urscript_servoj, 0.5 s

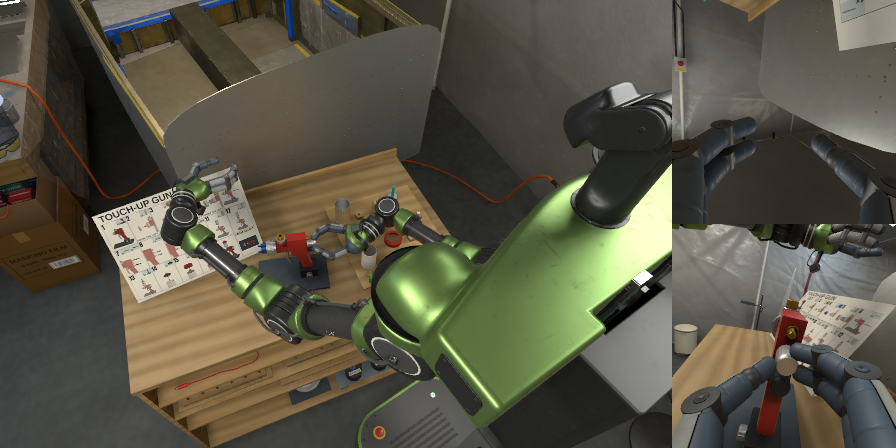R joints -16 13 75 78 -88 -16, 561 136 1050, 41 91 0, 86 -39 33, 12, tips 0 -15 145, 12 14 146, -12 15 146. L joints 23 38 70 67 -53 -154, 792 285 1248, 42 -90 -11, 91 42 -4, 51, tips 0 34 145, 12 -33 146, -12 -34 146. Torso joints 736. Base. Camera -84 457 2066, 52 -32 -79, -53 -85 -1
servoj([-0.2724, 0.2311, 1.3117, 1.3572, -1.5366, -0.2861]) # right
rq_move(231) # right
set_thumb([0.000, -0.015, 0.145]) # right
set_index([0.012, 0.014, 0.146]) # right
set_middle([-0.012, 0.015, 0.146]) # right
servoj([0.4022, 0.6664, 1.2210, 1.1768, -0.9273, -2.6938]) # left
rq_move(153) # left
set_thumb([0.000, 0.034, 0.145]) # left
set_index([0.012, -0.033, 0.146]) # left
set_middle([-0.012, -0.034, 0.146]) # left
set_torso([0.736])
set_base([0.000, 0.000, 0.0000])

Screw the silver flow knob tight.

servoj([-0.2666, 0.2566, 1.2011, 1.5984, -1.5863, -0.0913]) # right
rq_move(255) # right
set_thumb([0.000, -0.008, 0.142]) # right
set_index([0.012, 0.008, 0.144]) # right
set_middle([-0.012, 0.006, 0.143]) # right
servoj([0.4024, 0.6650, 1.2242, 1.1763, -0.9280, -2.6925]) # left
set_index([0.012, -0.034, 0.146]) # left
set_middle([-0.012, -0.033, 0.146]) # left
set_base([0.000, 0.000, -0.0002])
